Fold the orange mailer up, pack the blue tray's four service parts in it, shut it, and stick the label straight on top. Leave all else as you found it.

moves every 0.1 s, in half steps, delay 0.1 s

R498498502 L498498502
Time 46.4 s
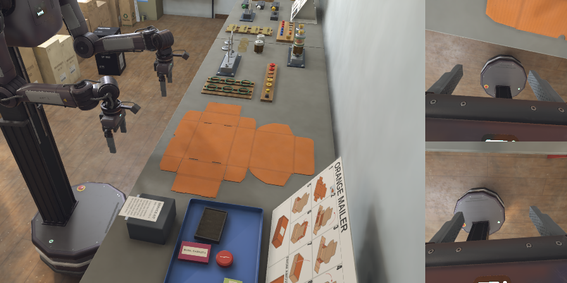C538 R414691492500600500490500401110e326645503 L450680571500600500489500401110e366641592

B502500499
B508500498
B517501496
B525501493
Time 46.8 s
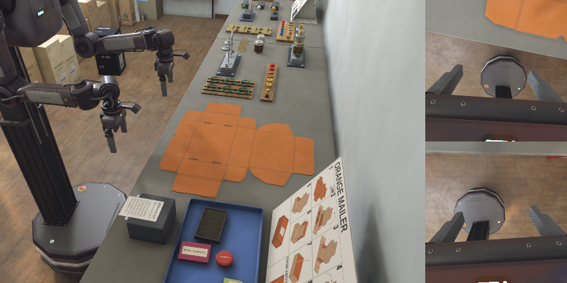C538 R415691492500600500489500401110e327645503 L452680570500600500489500401110e368640592

R506502499 B532501491
B538500490
B542501489
L496498499 B546501488
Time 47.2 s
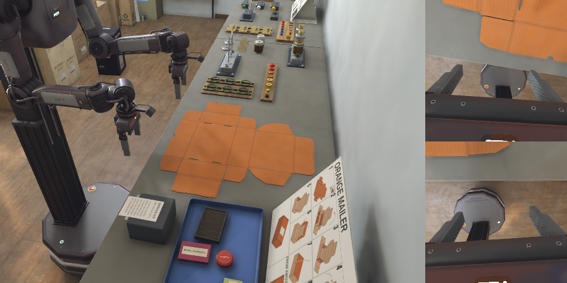C538 R431691487500600500486500401110e344645501 L471680564500600500486500401110e388640589

B548501487
B549501487
B548501487
B547501487
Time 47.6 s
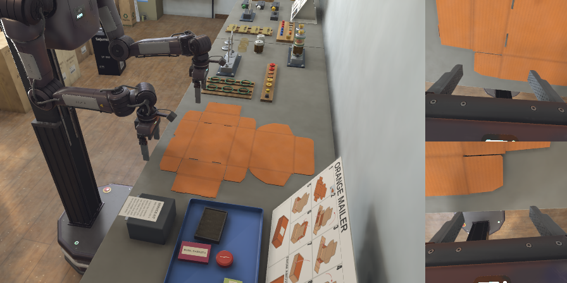C538 R448691481500600500482500402110e359645499 L490680557500600500482500402110e405640585

B543500488
B539500489
B533501491
B527501493
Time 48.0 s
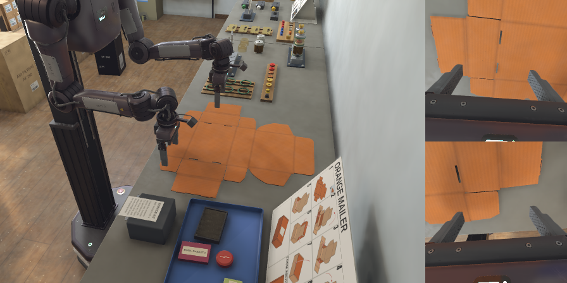C538 R464691475500600500479500402110e376645496 L509681549500600500479500402110e425641580

B519501495
B511500497
hold
hold
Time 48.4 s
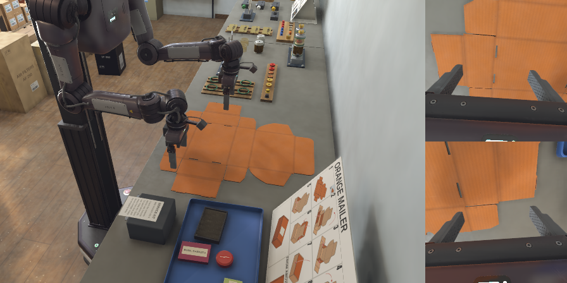C538 R470691472500600500477500403110e384645494 L516681546500600500477500403110e434641577

hold
hold
hold
hold
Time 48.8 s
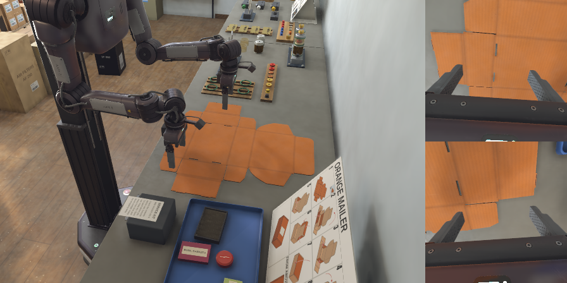C538 R469691473500600500477500403110e384645494 L515680546500600500477500403110e435640578

hold
hold
hold
L498498502
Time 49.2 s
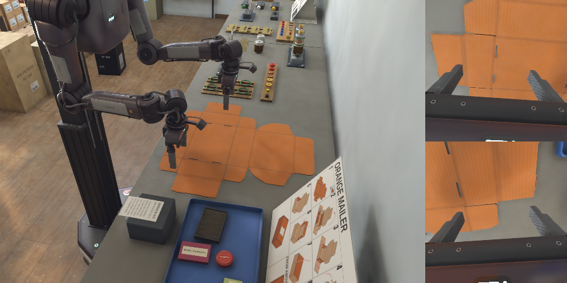C538 R470691472500600500477500403110e384645494 L516680546500600500477500403110e435641578

L504496499500500498500
L513488494499500492500
L520476489501500486500
L529466483500500478500
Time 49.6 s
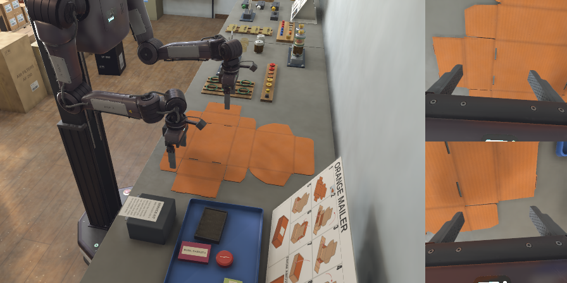C538 R470691472500600500477500403110e384645494 L518678545505600500478502403110e436640579

L535456474499500471500
L539446464496502467500
L539440454494504464500
L533434443491506462500e537488529
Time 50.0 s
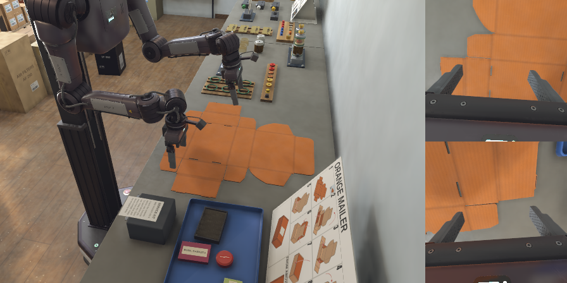C538 R469691473500600500477500403110e384645494 L526669538526597499477505403110e439640584

L522430433487510461500e543486534
L510430423484516463500e545482541
L495434418482520464500e549476543
L476446416481522470500e553470546
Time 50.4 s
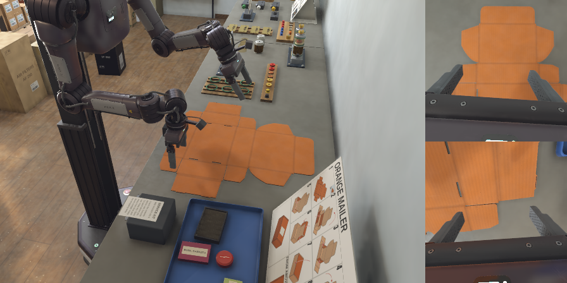C538 R469691472500600500477500403110e384645494 L530652520554582483468502405110e451636594

L459464422482526478500e554462548
L441484432484528487500e554456550
L428508450487528496500e552452552
L418532473491528504500e549448554
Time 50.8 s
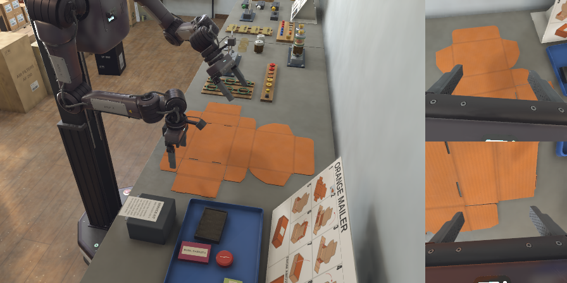C538 R469691472500600500477500403110e384645494 L520648506559573465452497412110e460629602

L411554500497526516500e543444555
L409570530502520525500e537440555
L412580557509512530500e533438555
L418584583514506533500e525438551
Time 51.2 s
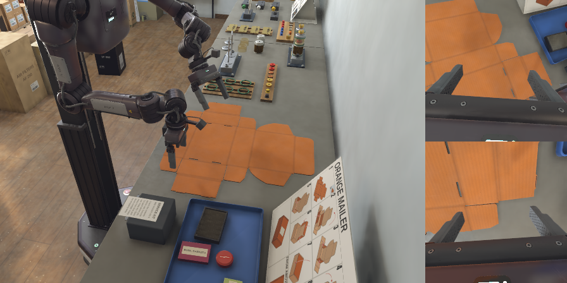C538 R469691473500600500477500403110e384645494 L498663510540581457439488422110e471614618

L427578601518498536500e522436549
L441568615520490536500e516436548
L456554622522484535500e510440545
L466540622523480533500e507442538
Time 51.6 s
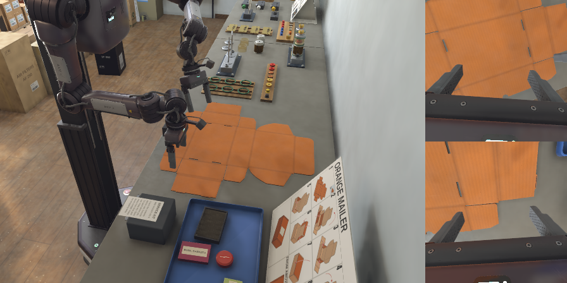C538 R469691473500600500477500403110e384645494 L485679535519594471448484416110e474600629

L475526617521476528500e504442533
L481516604520476522500e503448527
L486508589519476518500e502456521
L489502573516478515500e499466516
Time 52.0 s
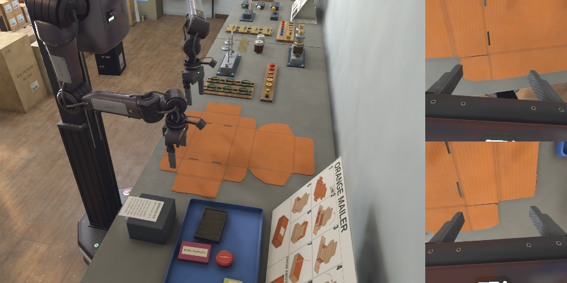C538 R469691473500600500477500403110e384645494 L481683558505599488467490406110e474589636

L492498555512482512500e498476512
L493498539509488508500e499484506
L496498524505492505500e499490504
L496498509e502492500
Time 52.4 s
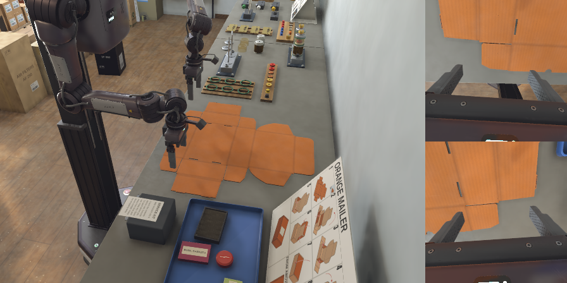C538 R470691473500600500477500403110e384645494 L480683568499600494478494403110e473585639

Le503498496
hold
hold
hold
hold
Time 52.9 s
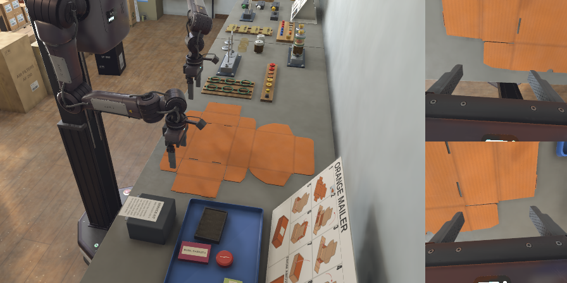C538 R469691473500600500477500403110e384645494 L480683568499600495478495403110e473584639

hold
L496498499
hold
L496498499
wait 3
R504496499498500498500
R516488501497498495500
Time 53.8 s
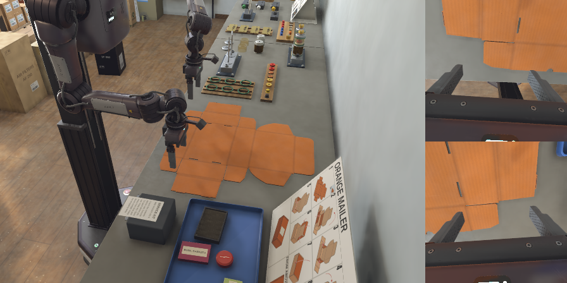C538 R469691473500600500477500403110e384645494 L480683568499600495478494403110e473584639

R532480502496498491500
R546470506493496484500
R559460511489496480500
R568450516488494476500
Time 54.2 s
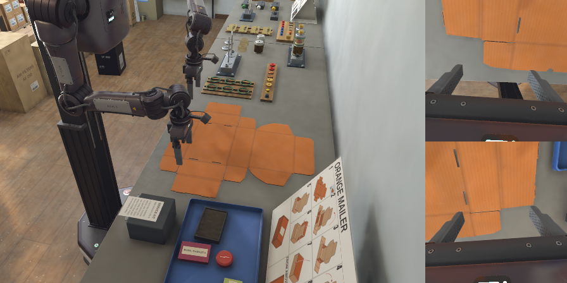C538 R477687473507600496479498402110e386645490 L480683568499600495478494403110e473584639

R573444521487492473500e539498452
R574438530487492471500e544496447
R572436537490490468500e544492437
R565438544490488468500e545486431
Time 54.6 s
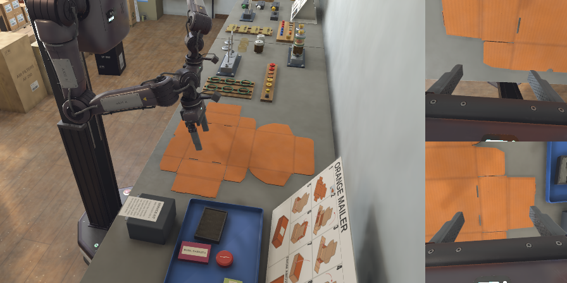C538 R495673480530594486484490402110e396644475 L480683568499600495478494403110e473584639

R554444548489486470500e548478425
R542456548491486472500e549470421
R526468547494484475500e547462421
R512482545498482479500e544456423
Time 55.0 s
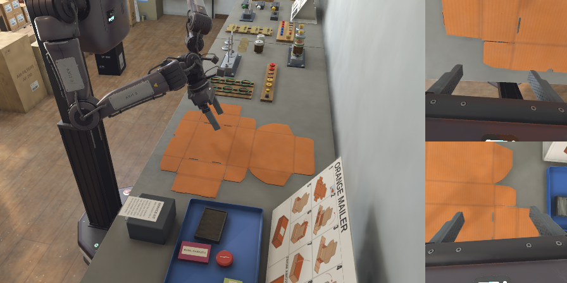C538 R507662490551584483491485401110e406638457 L480683568499600495478494403110e473584639

R500496543501484484500e542450424
R488508543506484491500e541444430
R480514545511480496500e544440439
R471520548516480503500e544436445
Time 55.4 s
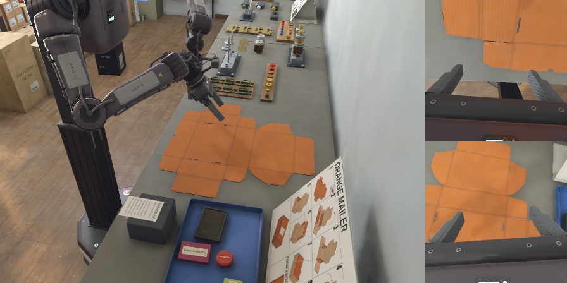C538 R506662500562578491502487401110e415626441 L480683568499600495478494403110e473584639

R460528544520484512500e543436455
R448534529521488518500e538432458
R437538509518492526500e531432461
R429540487513498531500e526432466
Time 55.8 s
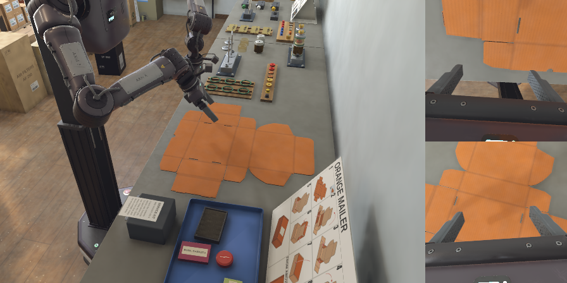C538 R497670508554584509513502401110e423611432 L480683568499600495478494403110e473584639

R426540468508506534500e522434469
R425538454506512536500e515438472
R424532446504516535500e509440475
R429526442500518535500e504450478
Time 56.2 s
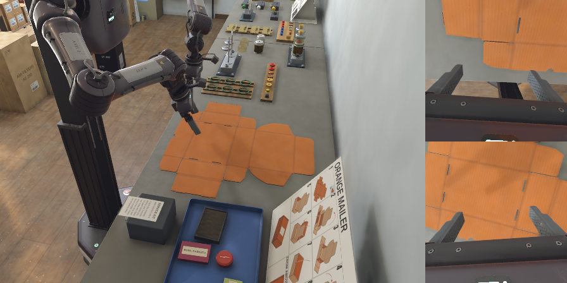C538 R483678501535593512508510401110e425600426 L480683568499600495478494403110e473584639

R433518443498520532500e501458484
R439512446497520528500e501460486
R448508452498518524500e500464490
R456504462496516520500e501470492
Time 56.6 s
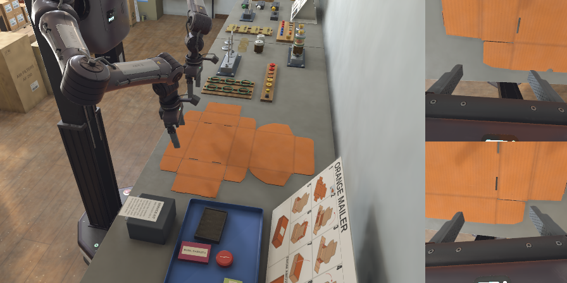C538 R468682489513599508490509401110e424590422 L480683568499600495478494403110e473584639

R467502470497514516500e501482496
R475500479498510510500e498490498
R486500489499506506500e502494500
hold
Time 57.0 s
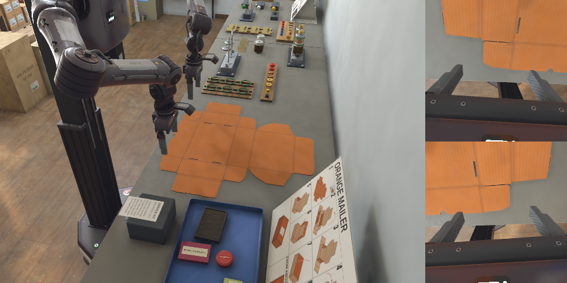C538 R461683482502600505479506402110e423585420 L480683568499600495478495403110e473584639

hold
hold
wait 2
R496498501
hold
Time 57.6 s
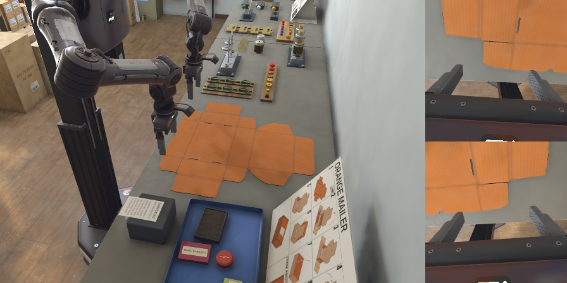C538 R460683481501600505478505403110e424585420 L480683568499600495478494403110e473584639

hold
R498506500500500500460 L498506500500500500460
R500546502 L500546502
R501588504498498498500 L499588506
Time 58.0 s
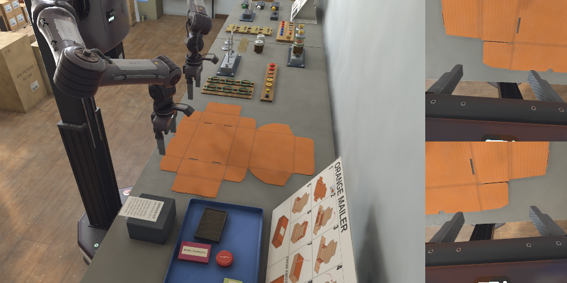C538 R460685481501600505478506403110e424587421 L480685568499600494478494403110e473586638

R499604504 L499604506
R500598500e516542525 L500600502500498498500e505542470
R498576500 L498576502
R496548499 L498548502
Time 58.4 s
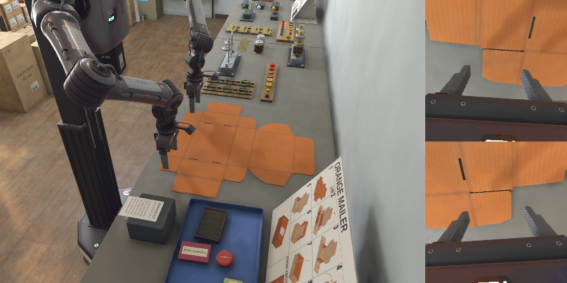C538 R461707482501600504479505402077e427596426 L480707569499600495478495402071e474595633

R496522499 L496522501
R498506502
hold
hold
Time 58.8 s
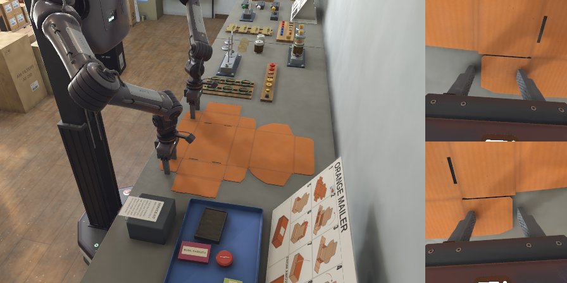C538 R461711482502600504479504402070e427598427 L480711569500600495479495402070e473597632

R499500506502500500500 L497500495
R500498510 L496500491
R503498517 L493500484
R501498516 L493500482
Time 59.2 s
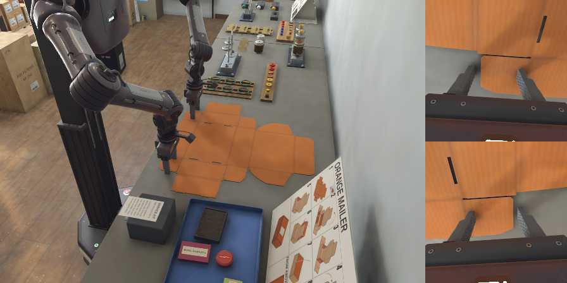C538 R461711482501600504479504402070e428598427 L480711568499600496479496402070e474597631

R500500512 L494500487
R499498504 L496498491
R499488506 L496488491
R499476506 L496476489
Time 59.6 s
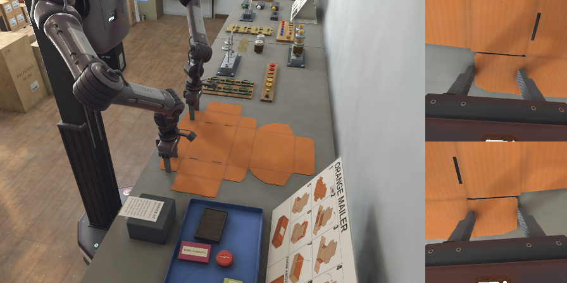C538 R461711484501600504479504402070e429599428 L479711567499600496479496402071e474598630

R500462512 L498462487
R501454516 L495454481
R504452525e514480501 L492450474
R505460529 L493458472e514482488
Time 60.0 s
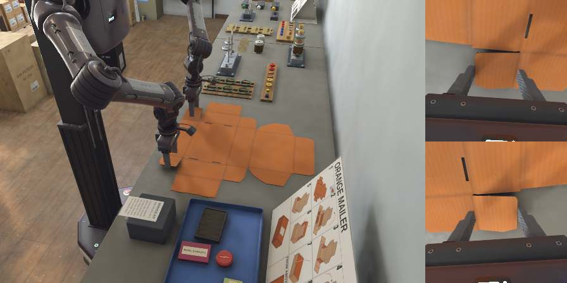C538 R461703485501600504478504402070e429595427 L479703565499600497479496402071e475595631

R500494510 L497496491e505494495
R495532485 L503532517
R492540468506500499500 L507538530496500501500
R492528466 L508526534494500501500
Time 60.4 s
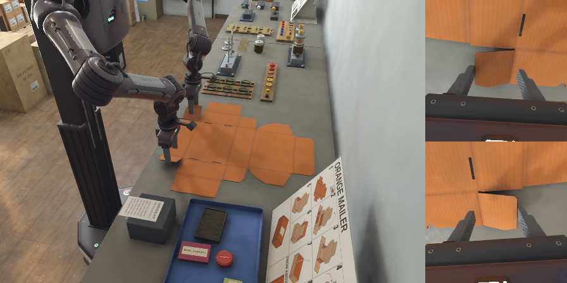C538 R461703485501600504479504402070e429595427 L479703565499600496479496402070e475594631

R493526481 L501526518
R497528506 L494530497
R501518516 L495518483
R504500521502500498500 L496498479
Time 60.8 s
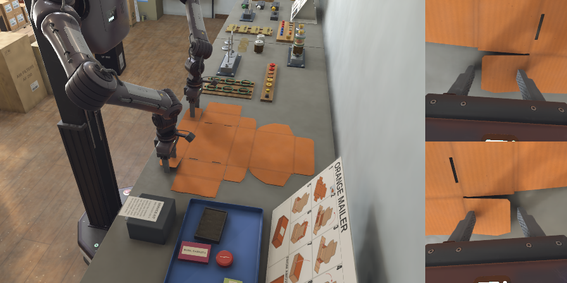C538 R460710482501600506479506403070e426597426 L480710568499600494479493403070e473597634

R503472519509500497500 L495470481492500501500
R500446520515500497500 L493446481485500503500
R503436529519500495500 L490436474479500504500e493468529
R504440533521500496500e482474478 L490440468477500504500
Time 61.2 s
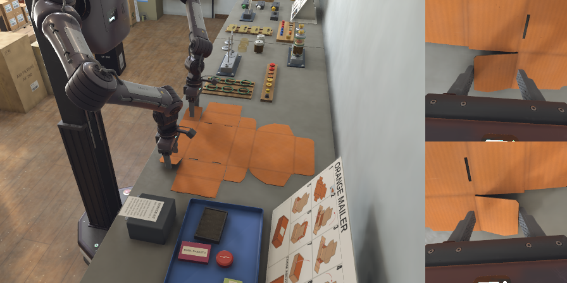C538 R462705486503599512479512403070e425596424 L479705564497599488479488403070e472595635

R509448540521500496500e492480488 L489450459479500504500
R510458548519500495500 L489458449483500505500
R510476555513500496500 L488474445489500504500
R510492557506500499490 L488490443494500501490
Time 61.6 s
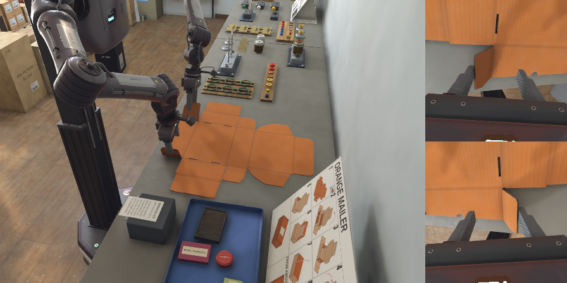C538 R464693496507596528479529406070e423592422 L477693554494596472480472406070e472591638

R509508552 L487510449496500499500
R508522544502500500480 L487522457498500500480
R505530538502500498500 L490530466498500500500
R505532531504500499489 L491532470496500501477
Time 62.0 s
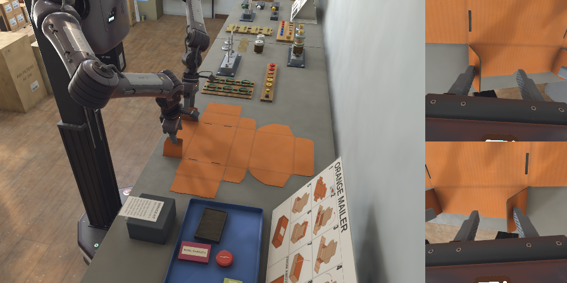C538 R466695506506595530479531407050e428596426 L474695544494595470480470407063e474595632

R502536523506500499500e511520518 L492536476494500501500
R501538518509500497500e504518513 L493538482489500502500
R500540512513500496500e493518505 L496540489486500501500
R500536510515500495500 L497536491486500501500
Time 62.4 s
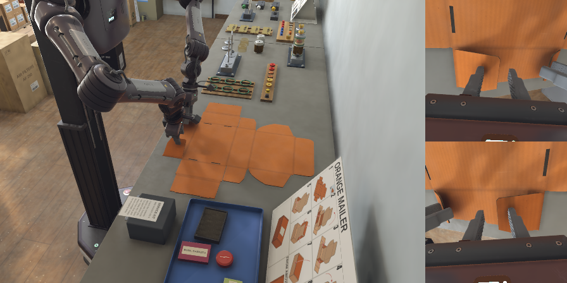C538 R467703512508594534480535409039e430601430 L473703538492594466480465409040e474601628

R499522504511500496500 L496522497491500503500
R496506497500500500505 L499504504500500500505
R492476468479500506500 L506476534521500496500e515476497
R490446431459500511500 L520446567540500493500e528452493
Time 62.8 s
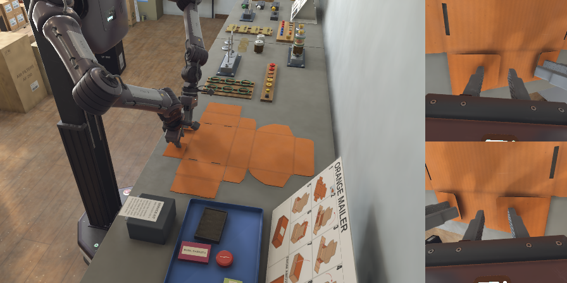C538 R467706512509592538480539410039e429601430 L473706538492592462480462410040e474601628

R516452413456500508500 L550452572542500491500e533454477
R543482410462500507525 L574482562538500491530
R575500424477500506500 L597500538525500494500
R596508440487500504500 L613506514513500498500
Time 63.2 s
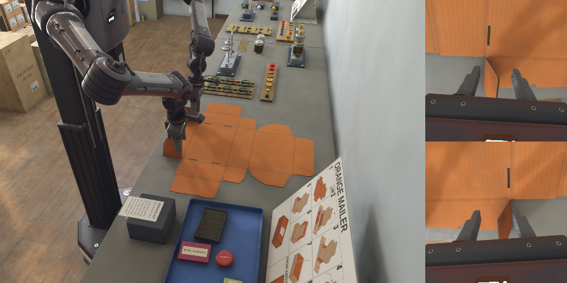C538 R471699496503599512479512403058e435595431 L483699551497599488478488403059e479595625

R602510443e538492535 L616510511506500499500
R597512438496500499500e536492535 L615512517
R595512438e539500544 L613512518502500498500
R590512441498500500500e539506554 L607512517
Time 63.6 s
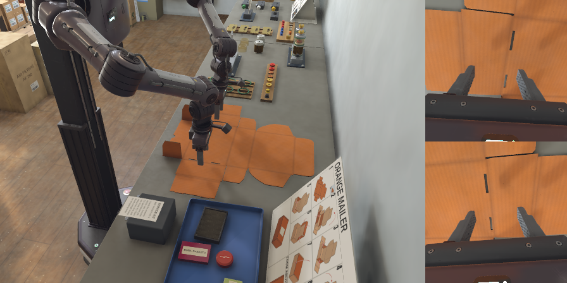C538 R496702480501600506479506402069e444594440 L513702555498600494478494403070e483594613

R582510452e541508564 L594512509
R573512465e543510577 L581512502
R564510473e541514587 L567512498e506508410
R537504484 L541504499e502502433
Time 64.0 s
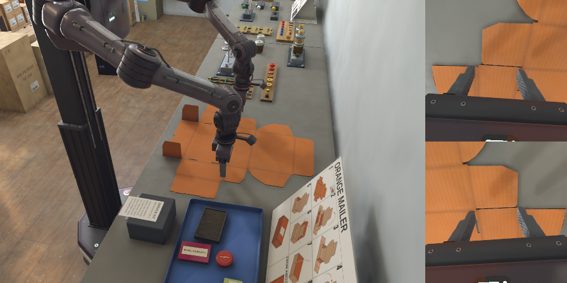C538 R512705471501600506479506402069e451595450 L531705556498600495478494403070e485595602

R509498496
hold
hold
L496498501
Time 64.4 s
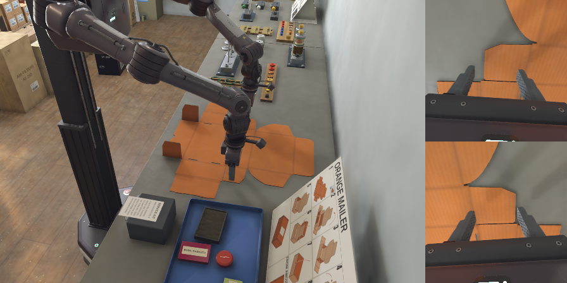C538 R518706469501600505479505402069e453596456 L537706556498600495478495403070e485595595

hold
R496500499
hold
hold
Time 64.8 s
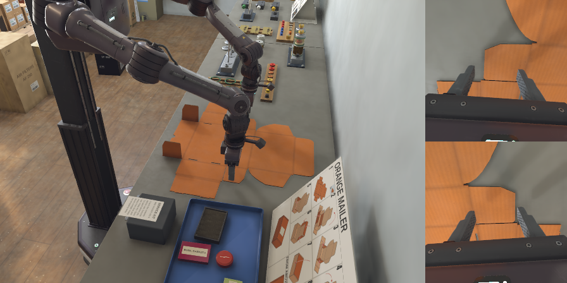C538 R518706469501600505479505402069e453596457 L537706556498600495478495403070e485595595

hold
R491510496500502500500 L494510497500500498500
R487524494 L494524491
R490524498 L494524491500502500500
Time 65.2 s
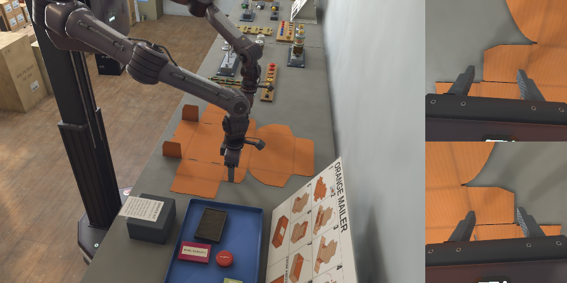C538 R517708469501600505478505403069e453596457 L537708555499600495478495403070e485595594

R495514503 L495514493
R498504512 L494504491
R497500518 L490500488
L490500490
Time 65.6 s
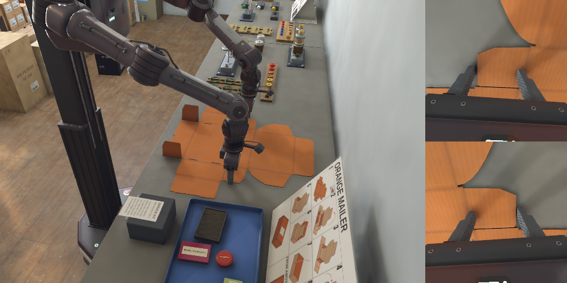C538 R517711470501600505478505403069e454599461 L536711553499600496478495403070e483599589

R495496507 L491498494
R495488507 L493488495
R497476508 L491476492
R498462512 L492462488
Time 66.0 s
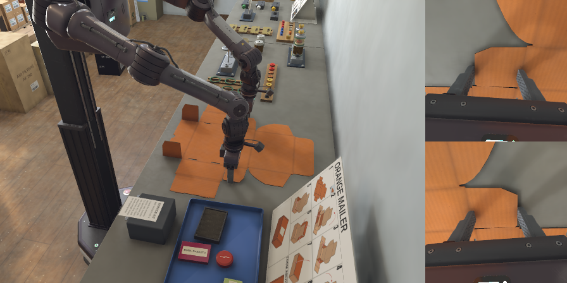C538 R517710470501600504478504403070e453599460 L536710553499600496478496403071e484598589

R499452518 L491452484
R501448529 L488450476
R501456529 L489458474
R496496509502500500500 L493494493
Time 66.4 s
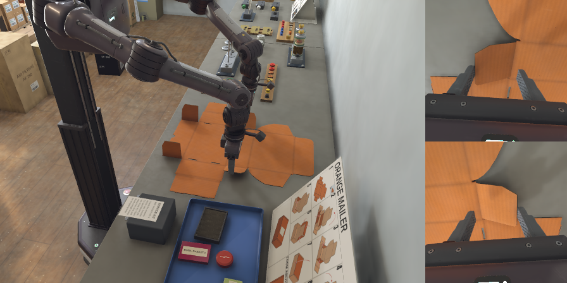C538 R518700473501600504478504403070e453594455 L535700550499600496478496403071e486593593

R491534482 L499532518
R489540470504500499500 L504540535496500501500
R490528466 L506528536
R491524480502500498500 L500524520
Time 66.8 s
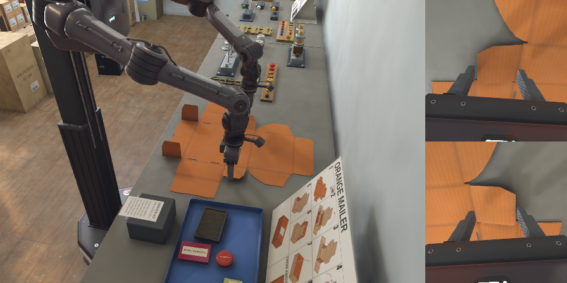C538 R517706469501600505478506403069e453596455 L537706554499600495478494403070e485595594

R493526505 L492526497498500500500
R499516518 L489516484
R500498522502500500500 L491498480498500500500
R500470520509500497500 L491470482494500501500e507482505
